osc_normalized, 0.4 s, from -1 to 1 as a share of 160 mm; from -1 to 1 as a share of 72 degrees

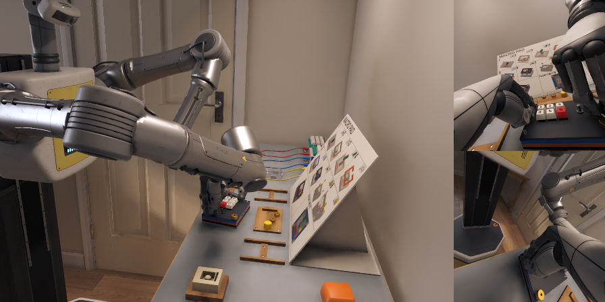R 527 -69 44, -1 0 -100, -61 80 0, 0, tips 19 51 131, 27 55 135, 6 49 132, -11 46 62. L 576 47 35, 57 -29 -77, -82 -21 -53, 0, tips 19 -53 129, 25 -62 135, 8 -65 135, -11 -45 64. Base. Camera 708 -917 481, -16 94 -30, 98 18 2

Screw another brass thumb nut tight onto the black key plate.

[-0.002, -0.008, 0.004, 0.000, 0.000, 0.000, 1.00, 0.019, 0.025, -0.023, 0.000, -0.011, -0.006, -0.002, -0.020, -0.013, 0.000, 0.000, -0.007, 0.011, 0.009, 0.039, 0.001, -0.011, 0.002, 1.00, 0.000, 0.000, 0.000, 0.000, 0.000, 0.000, 0.000, 0.000, 0.000, 0.000, 0.000, 0.000, 0.000, 0.000, 0.000]
